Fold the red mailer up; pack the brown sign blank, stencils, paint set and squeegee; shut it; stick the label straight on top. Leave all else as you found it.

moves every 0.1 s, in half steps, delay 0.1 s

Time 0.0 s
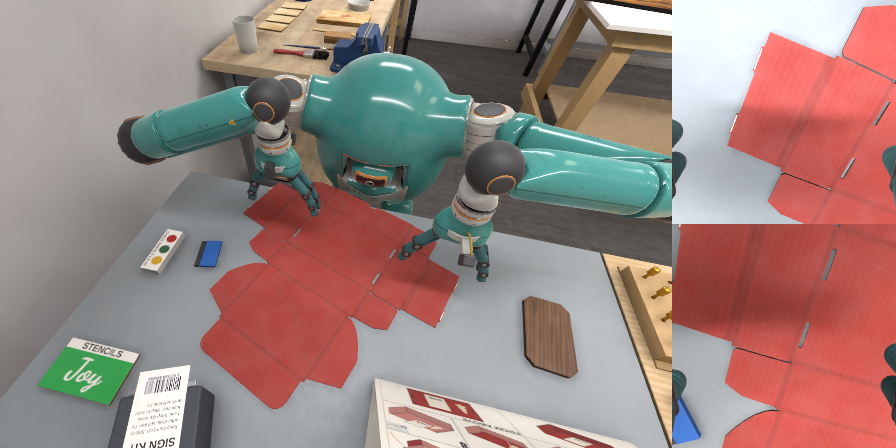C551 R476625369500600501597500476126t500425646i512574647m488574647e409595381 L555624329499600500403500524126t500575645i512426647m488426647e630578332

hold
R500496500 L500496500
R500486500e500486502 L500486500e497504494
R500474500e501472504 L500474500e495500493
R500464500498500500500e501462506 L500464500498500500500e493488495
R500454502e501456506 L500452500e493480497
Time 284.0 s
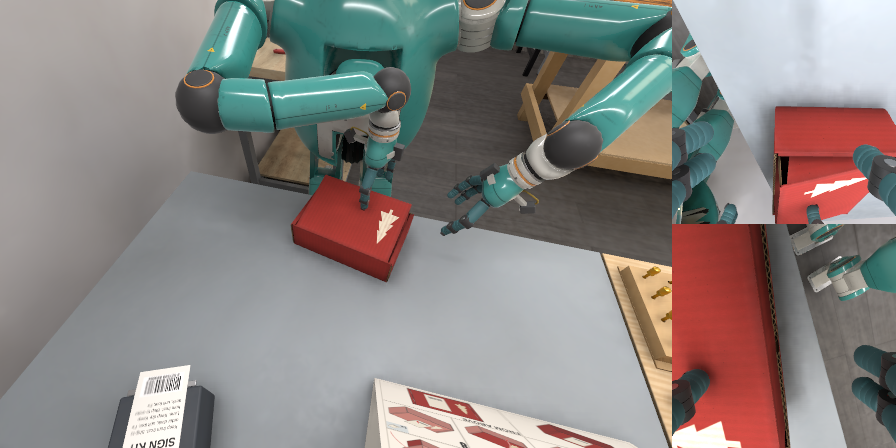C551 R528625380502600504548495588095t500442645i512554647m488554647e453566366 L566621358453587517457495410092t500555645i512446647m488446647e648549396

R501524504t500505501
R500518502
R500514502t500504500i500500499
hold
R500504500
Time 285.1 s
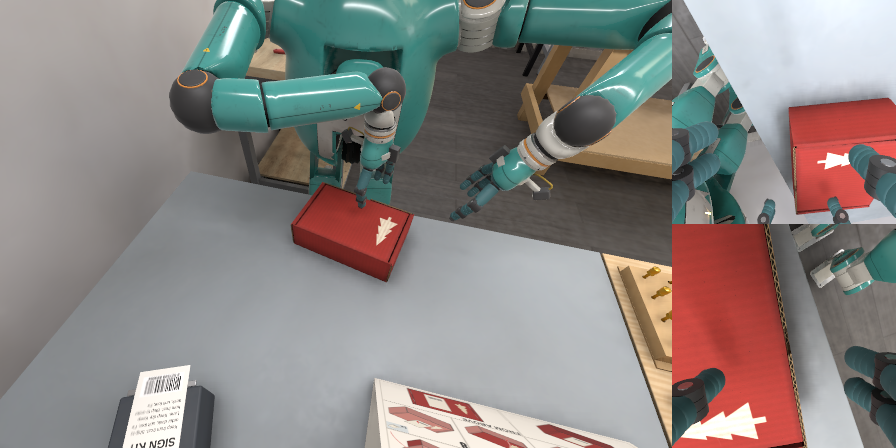C551 R523623375503600499561499580072t500455645i512543646m488545647e447564366 L574610363463592513439487422084t500551645i512450647m488450647e651541404

R426496435483556495500t500504500i500488500m500488500 L560416545474550480500i500502500m500502500
R428500433483556493500t500504500i500488500m500488500 L562414544478552477500t500501501i500502500
R428502435482556491500t500507500i500488500m500488500 L562414546480554477500t500493501i500508500m500508500
R426502435482556489500t500512500i500488500m500488500 L562416544482554479500t500498500i500502500m500502500
R426500435481554485500t500512500i500495500m500489500 L557426537488548480500t500491500i500507500m500507500
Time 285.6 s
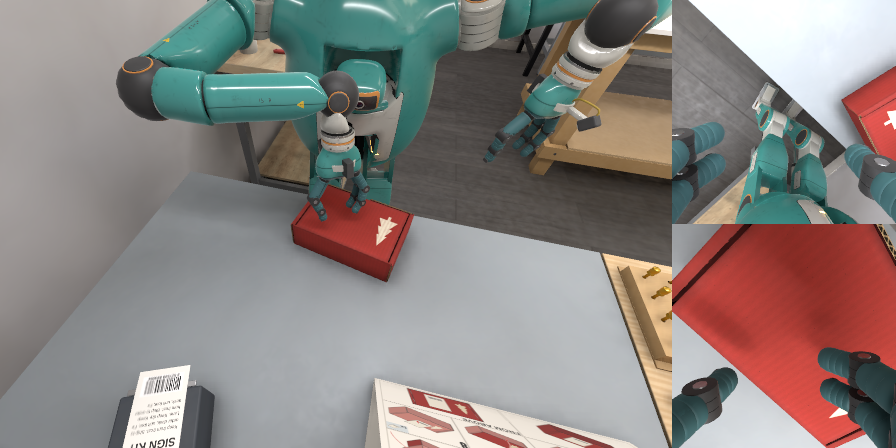C551 R503622357505598480593502537047t500464645i512527646m488528647e425564373 L592587375487599504408489463074t500546646i512456647m488456647e654529425

R426500435483554483500t500512500i500495500m500494500 L547438529493540481500t500502500i500497500m500497500
R426500435483554483500t500502500i500498500 L534454523493530485500t500503500
R426500435483554481500t500508498i500491498m500492498 L524466520496522488500
R428500435484552478500t500503500i500500501m500499500e444504544 L513482514499512494500
R426502435484552474500t500510498i500495499m500493498e451504545
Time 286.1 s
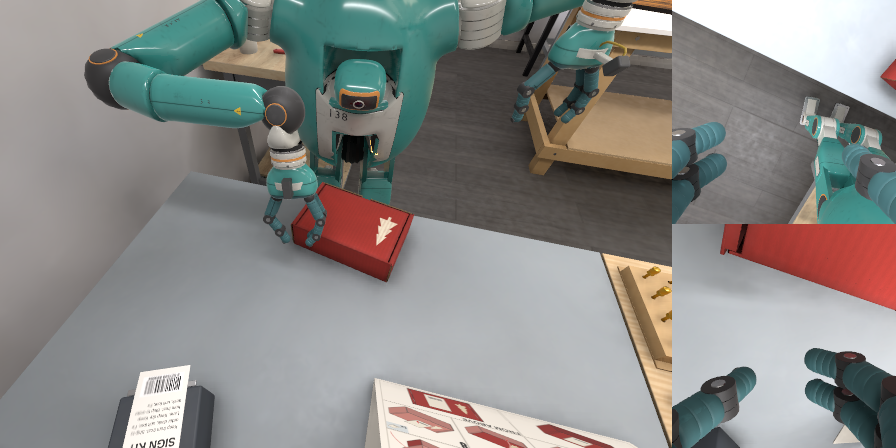C551 R483622338508592462598486486026t500476645i512519646m488519646e408566385 L601575381500600499401500489078t500548646i512453647m488453647e654525434

R426502435483550472500t500501501i500502501m500502501 Li500499500
R426502433483550472500t500501500
R426500435483550470500t500498501
R428500435483548468500m500502500
R428500435484546466500
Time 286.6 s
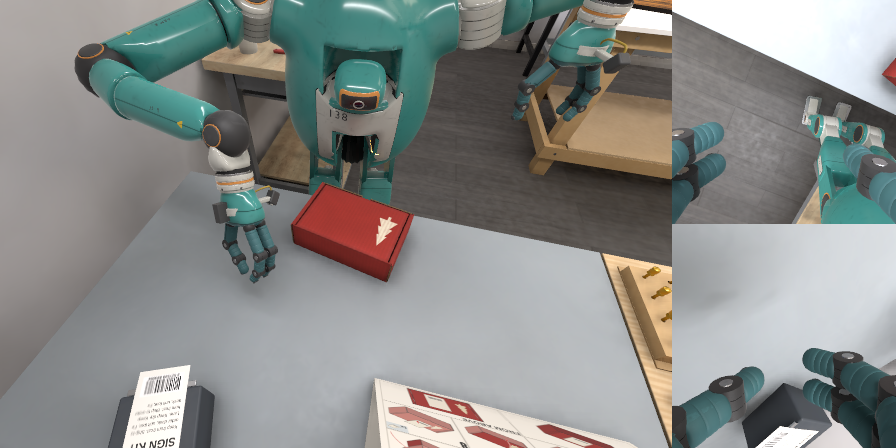C551 R464622322509584446577460451025t500478645i512520647m488520647e399568394 L601575381500600500401500489079t500548646i512453647m488453647e654526434

R426502435484544464500 L500500500
R426502435484542462500
R427502437484542462500
R436500444486536464500
R445502450488530467500
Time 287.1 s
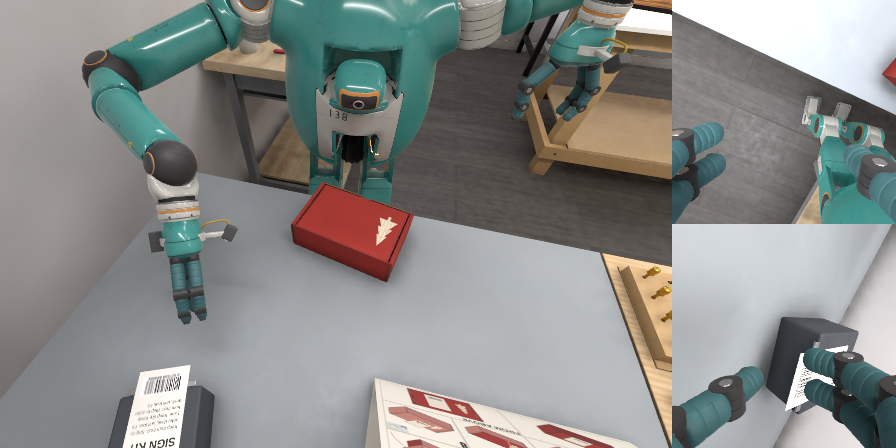C551 R444623303510571431533432435026t500478645i512521647m488521646e394574403 L601575381500600500401500489079t500548646i512453647m488453647e654526434

R455502461490524475500
R467502471491518481500
R483500485
R495500495499502496500
hold
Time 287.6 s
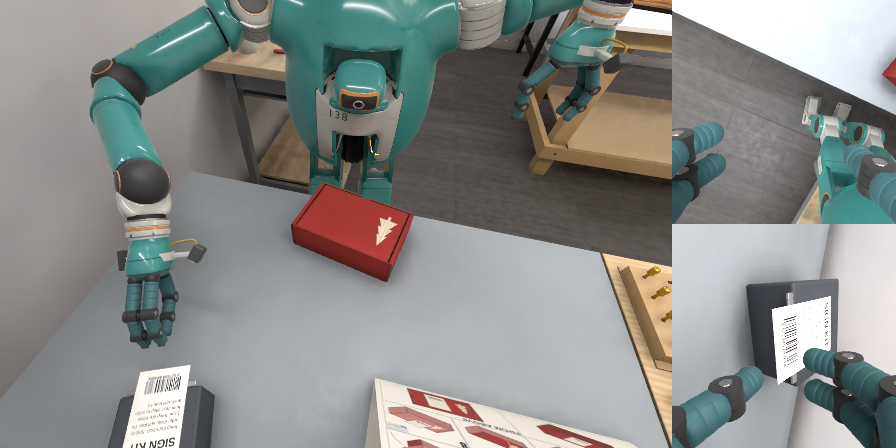C551 R435623295511565424509424436026t500478645i512521647m488521646e394579405 L601575381500600500401500488079t500548646i512453647m488453647e654526434

hold
R501522492486500500500
R501544482473500498500t500503499i500497499m500497499
R502552473473500496500t500501500i500499500m500499500
R505540467475500496500t500504499i500497499m500497499
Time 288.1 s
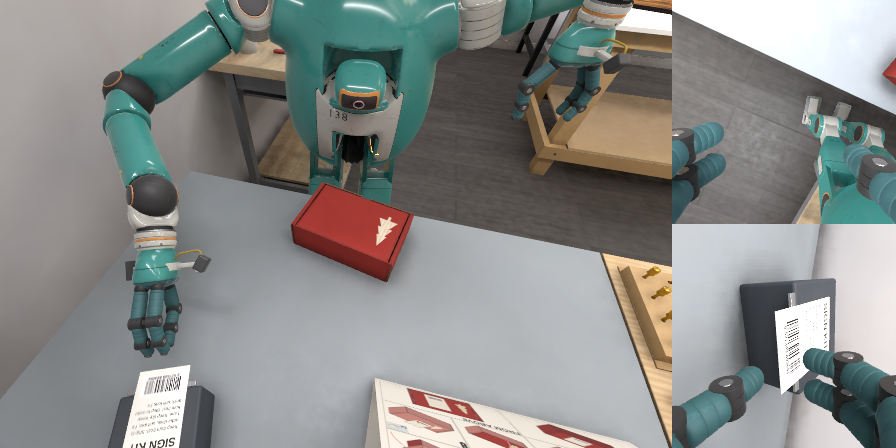C551 R436630291512553416508415448023t500479645i512519646m488520646e397589407 L601575381500600500401500489079t500548646i512453647m488453647e654526434

R506526463t500507498i500494499m500495499
R506514463t500500501i500501501m500500501e524506472
R504502475498500500500i500502501e512494478
Rm500503501
R500502500
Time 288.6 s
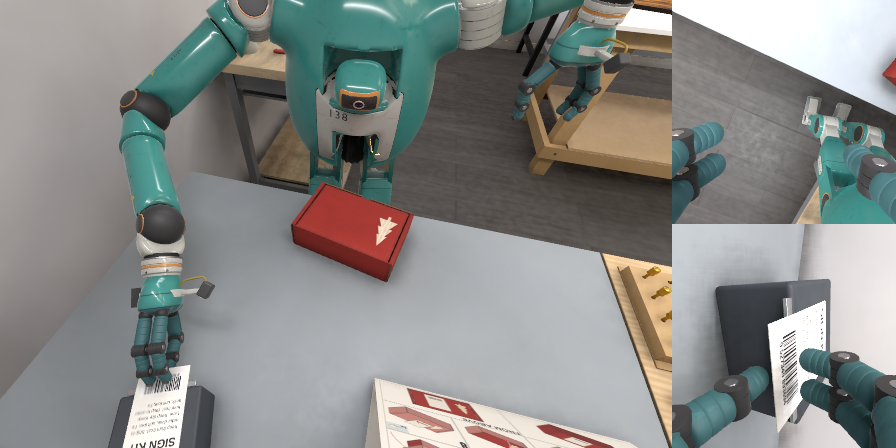C551 R437633284513547413507412453021t500480645i512519647m488519647e402593403 L601575381500600500401500489079t500548646i512453647m488453647e654526434

Rt500499500
Rt500505500i500495500m500495500
Rt500506500
Ri500495500m500495500
Rt500506500i500494500m500494500
Rt500506500i500495500m500495500
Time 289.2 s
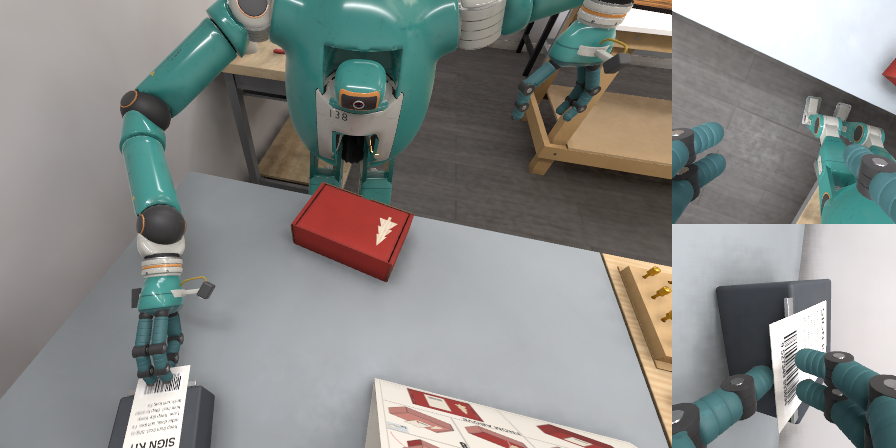C551 R437633284513547413507412453012t500486646i512514647m488514647e402593403 L601575381500600500401500489079t500548646i512453647m488453647e654526434

Rt500506500i500494500m500495500
Rt500506500i500494500m500494500
Rt500505500i500494500m500494500
Ri500497500m500494500
R500500500t500503498i500497498m500498498
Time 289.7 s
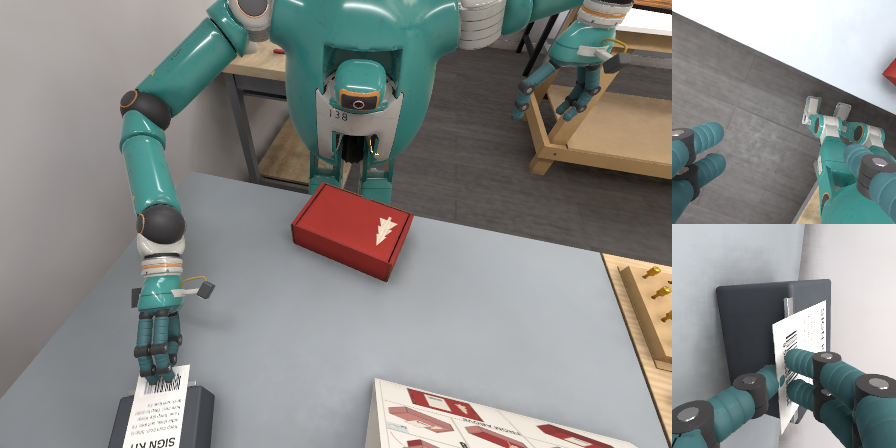C551 R437633284513547413507412453000t500492647i512508648m488508648e402593403 L601575382500600500401500489079t500548646i512453647m488453647e654526434

Rt500507496i500495497m500496497
Rt500510495i500493496m500494496
Rt500508496
Rt500508496m500493497
hold
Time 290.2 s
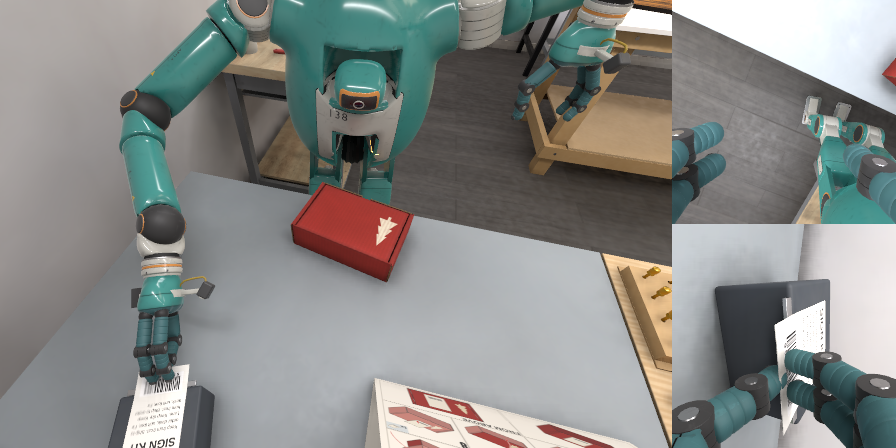C551 R437633284513547413507412454000t500494645i512508646m488508646e402593403 L601575381500600500401500489079t500548646i512453647m488453647e654526434

hold
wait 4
R500490502502500500500
R500480500504500501500
R502466498508500501500
R501452496508500501500
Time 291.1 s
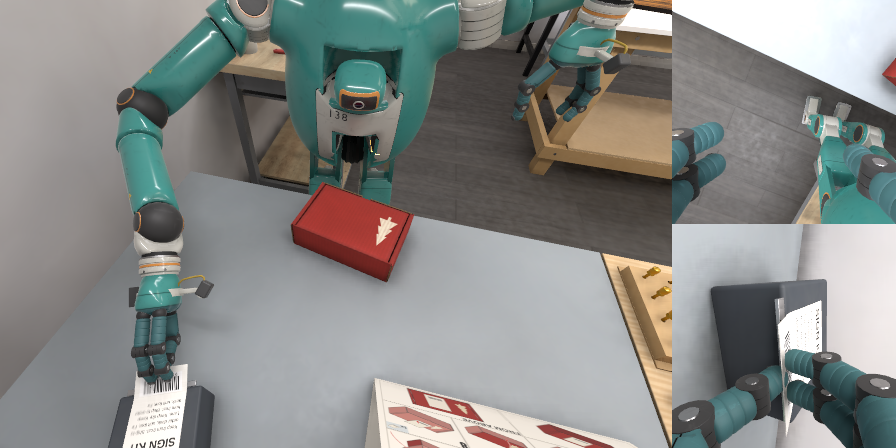C551 R437631283512549414507413451000t500494645i512508646m488508646e402591402 L601576381500600500401500489079t500548646i512453647m488453647e654526434

R501440494511500502500
R501432492514498502500
R502418500516498501500
R500414512517500503500
R498422523519500503500
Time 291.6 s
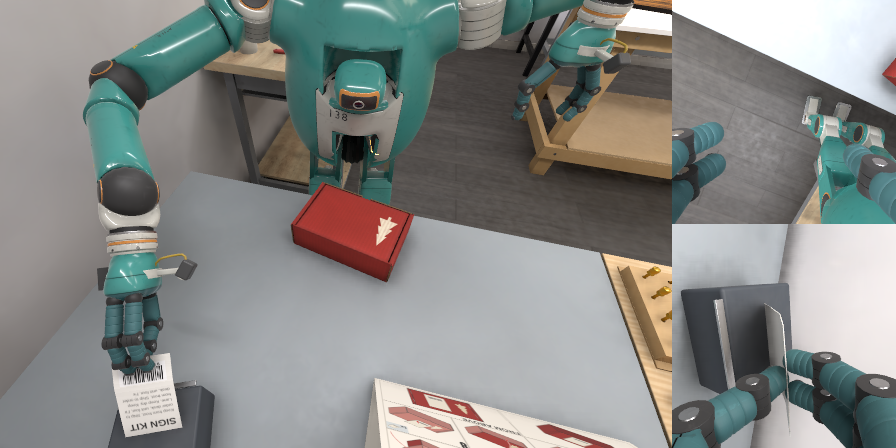C551 R437610283511561421509420440000t500495644i512508646m488508646e398573396 L601575381500600500401500489079t500548646i512453647m488453647e654526434

R496438527516500501500
R497466519510500500500
R499490506
hold
hold
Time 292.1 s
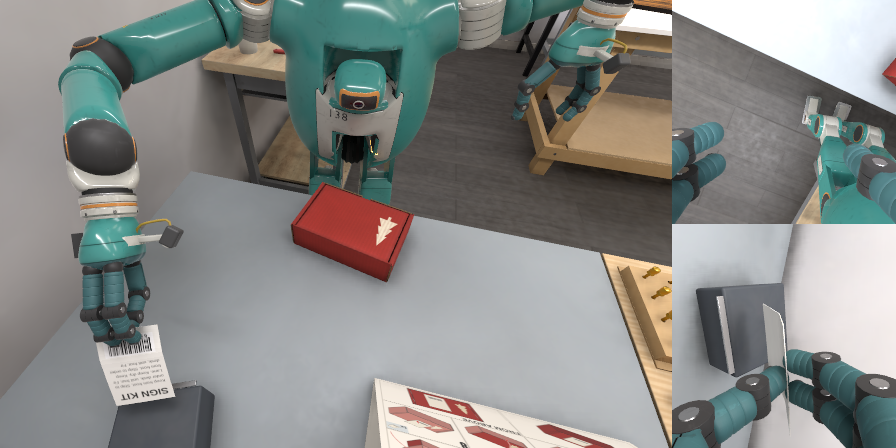C551 R436602287511567427510426434000t500495644i512508646m488508646e397566397 L601576381500600500401500489079t500548646i512453647m488453647e654526434

hold
hold
R534502511500498500500 L495516472502478500500
R573502524500496500500e508500488 L490534443504454501500
R599506532502494502500 L488544427504444501500
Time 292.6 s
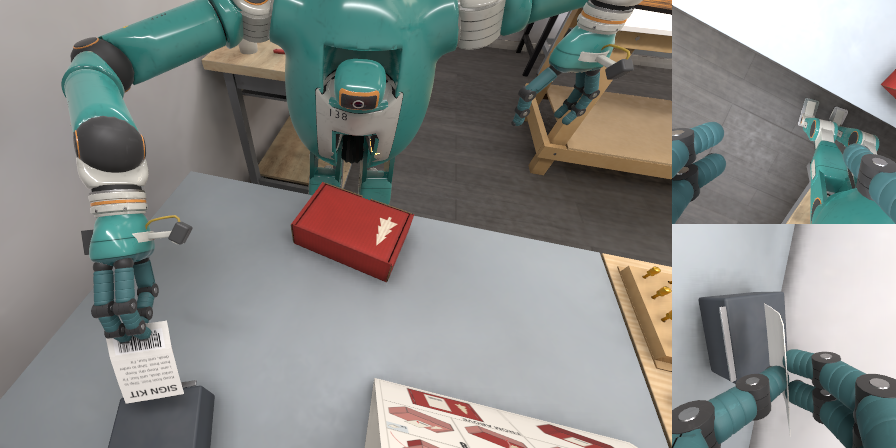C551 R444602290512567427510426434000t500495644i512508646m488508646e398567396 L600579376499600502404500472079t500548646i512453647m488453647e654527426

R611502536500492502500 L490544427504442501500
R618502541500492500500e514510486 L488542429504442499500e486520431
R619504543502492500500e539518465 L486542427502442500500
R620502541502492500500t500506498i500493497m500493497e548524460 L486542425502442500500
R620506541500494500500e554524457 L490546427504440499500
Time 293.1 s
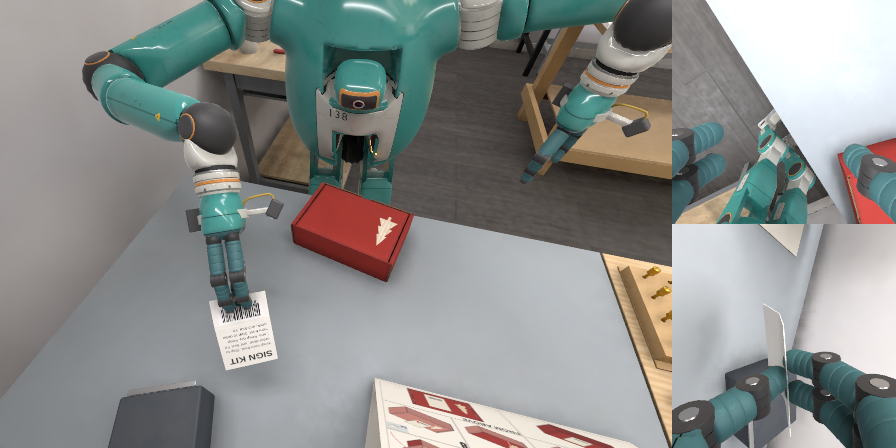C551 R473602300517568428515426434000t500495644i512508646m488508646e404569389 L597590357497600505430501429079t500548646i512453647m488453647e652532410

R618504541500494500500e559518456 L490544427504440497500
R618502541500492500500 L488542427506442497500
R618502541500492500500 L486542427506442497500
R618504541502492500500 L488544427506440497500
R618504541502492500500 L488544427504442497500
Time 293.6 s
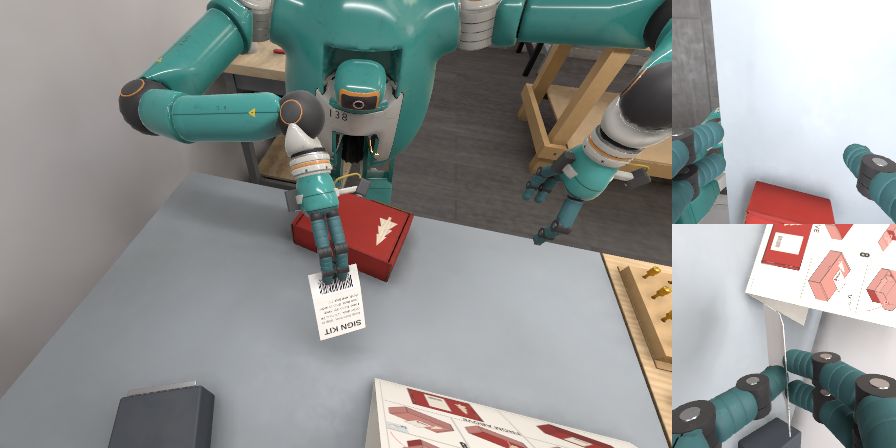C551 R509603313522568430520426435000t500494645i512508646m488508646e426576375 L593603335495599509485509401079t500549646i512453647m488453647e642542389

R618502541500492500500e592506466 L488544429504442497500
R618502541498492500500e596502470 L489540433505444495500
R618504541500492500500e600502477 L490536439505450495500
R618506541500492500500e601502483 L489530449504460497500
R612500540500492500500e600498491 L493522461502470498500
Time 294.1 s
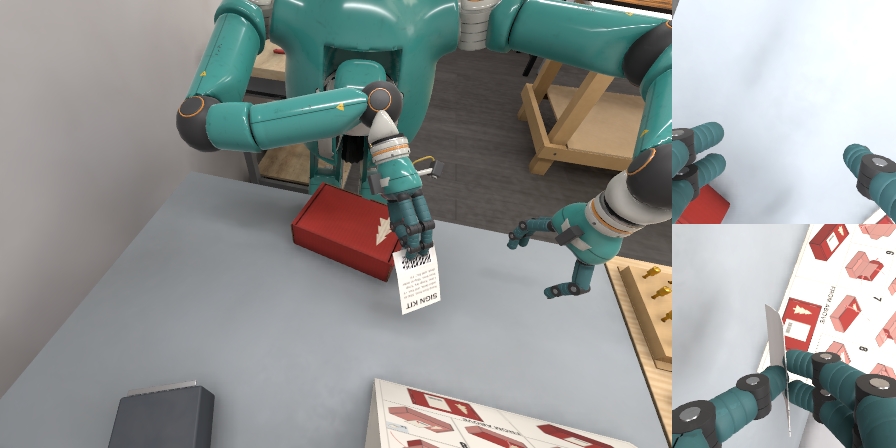C551 R542604324527567431525426437000t500494645i512508646m488508646e454577368 L590614317493599512534514407079t500549646i512453647m488453647e631549376

R595502535500494500500e585500498 L497514480502482498500
R578502530500496498500e569498501
R559502523500496498500 L500500500
R543502515500496500500
R523500506
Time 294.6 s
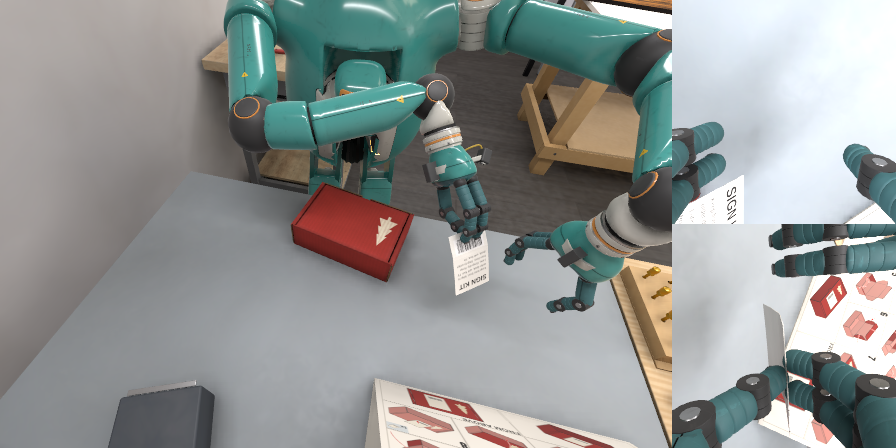C551 R562604332530567432527426438000t500494645i512508646m488508646e470577368 L590615315493599512541514410079t500549646i512453647m488453647e628551374

hold
hold
hold
B500501498
B499506491
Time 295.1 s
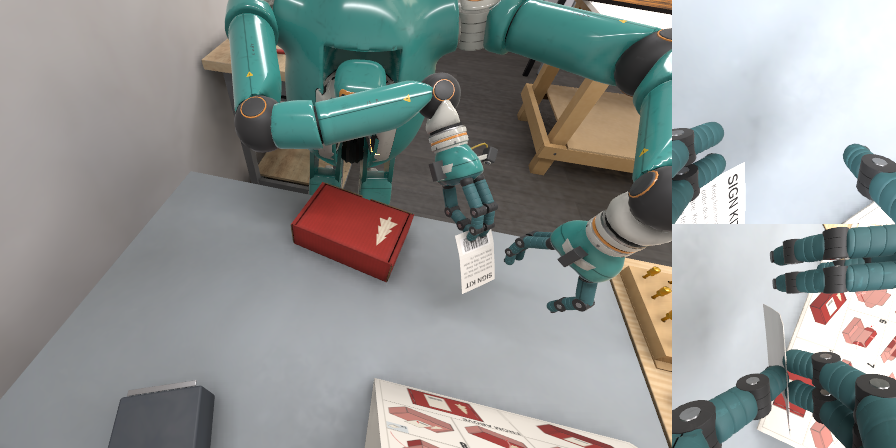C551 R563604332530567432527426439000t500494645i512508646m488508646e472577368 L590615314493599512541514410079t500549646i512453647m488453647e628551374

B497512481
R504500501 B496519471
B496524462
B495529455
B494532451
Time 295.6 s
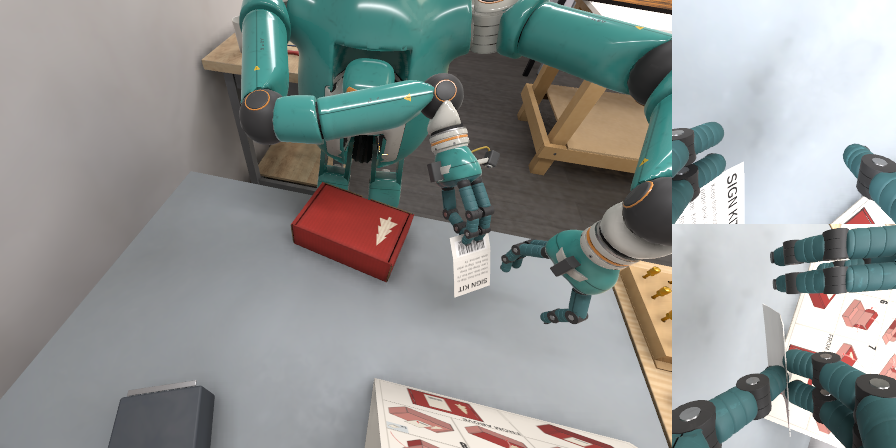C551 R560604329522567429520426436000t500494645i512508646m488508646e474577376 L584615308494599513530514406079t500549646i512453647m488453647e630551362

B494533448
B494534447
B494534447
B495532450
B495529454
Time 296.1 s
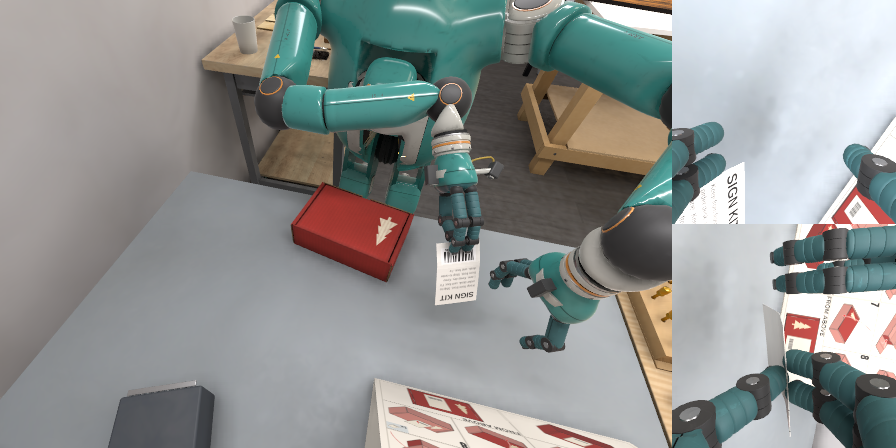C551 R555604325509567427508426433000t500494645i512508646m488508646e478577386 L574615300497599514512514402079t500549646i512453647m488453647e629551347

B496524461
B496519469
B497514478
B499508487
L498500500 B498502493
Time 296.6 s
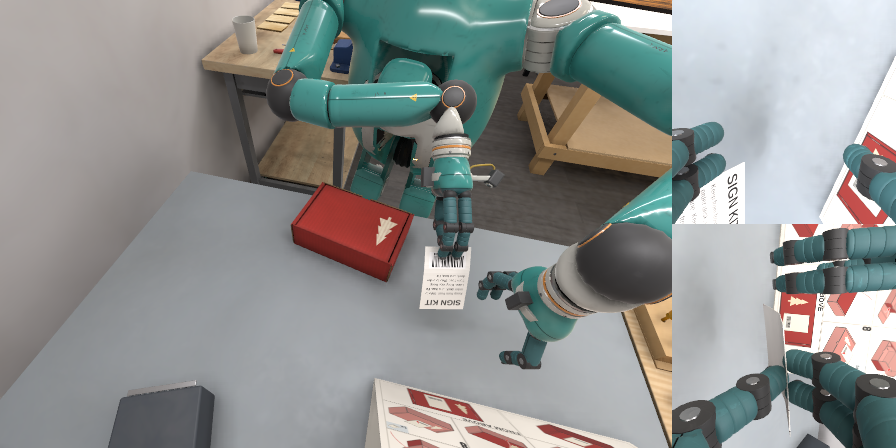C551 R550604322500567426499426433000t500494645i512508646m488508646e482577393 L567615296498599514500514401079t500549646i512453647m488453647e627551334

B492500487
B482501472
B473503457
B465505445
B460506436
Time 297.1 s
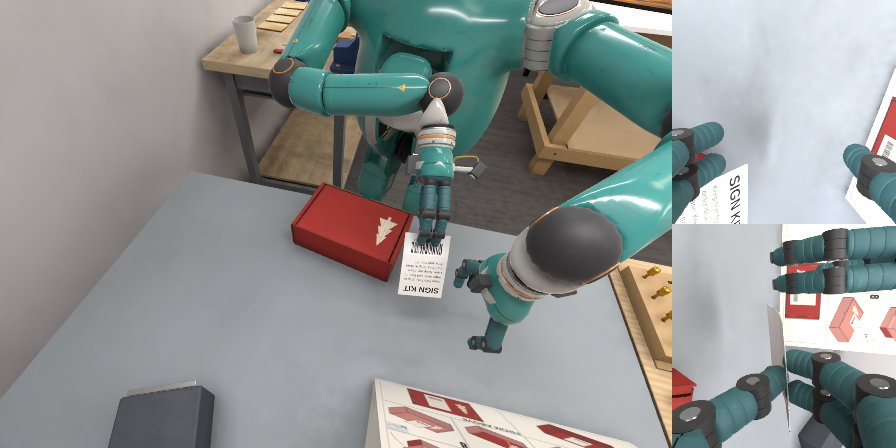C551 R542604331492567426492426433000t500494645i512508646m488508646e482577406 L556615303500599514490514402079t500549646i512453647m488453647e621551334

B458506431
B458506431
B461506436
B465505444
B472503455
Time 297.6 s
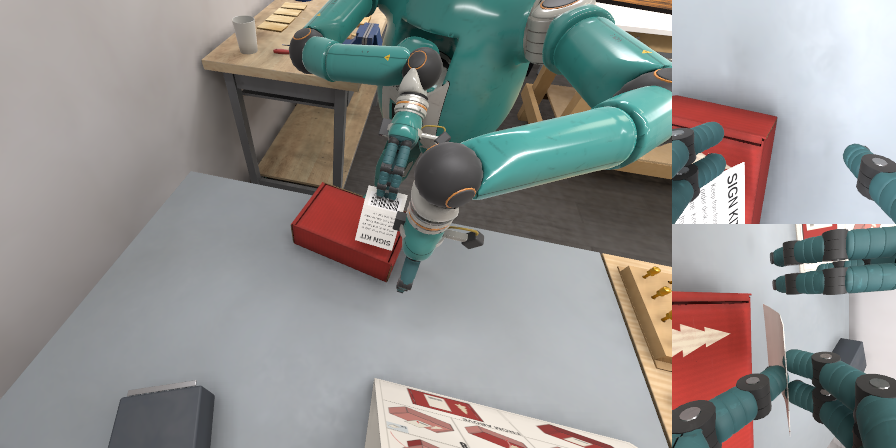C551 R528604357474567431476426437000t500494645i512508646m488508646e489577444 L534615326504599514465514407079t500549646i512453647m488453647e605551340

B481502468
B491501484
hold
hold
hold
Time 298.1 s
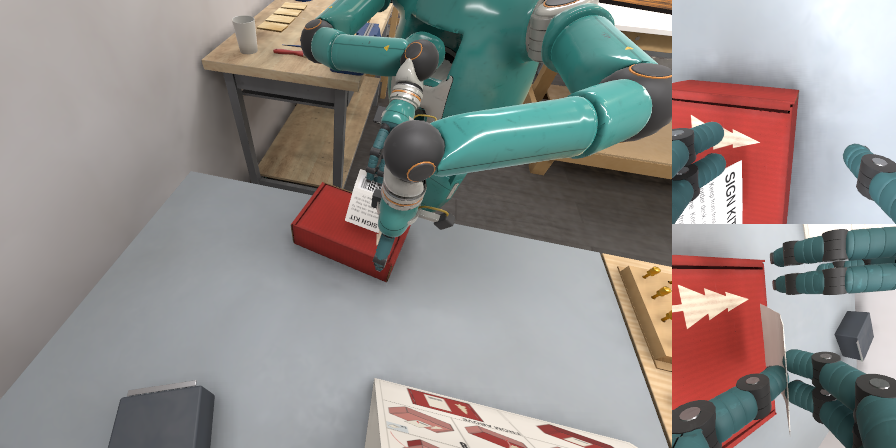C551 R525605365468567433471426439000t500494645i512508646m488508646e494577458 L529616334505599514458514410079t500549646i512453647m488453647e599551343

hold
R498502502
R477514510
R457528519
R460536515
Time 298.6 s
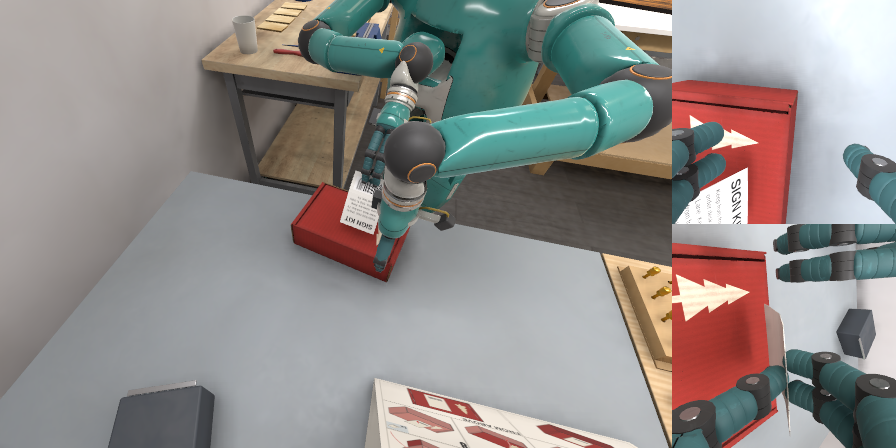C551 R520608368468567433471426439000t500494645i512508646m488508646e491579462 L529615334504599514458514410079t500549646i512453647m488453647e599551343

R477538508 L496500503
R494542513 L486506513
R505546519 L473514523
R510548521e500526514 L466516528500502500500
R507546519e500522512 L464514528
